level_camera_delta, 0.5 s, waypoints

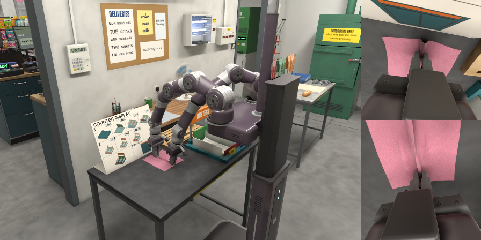R -52 816 1354, -18 97 16, 67 0 74, 9. L -158 819 1446, -1 100 1, 66 0 75, 10. Base. Camera 832, 0 37 93, 100 1 0

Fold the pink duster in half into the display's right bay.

R501497501500500500495 L500497500500500500495 B500500500
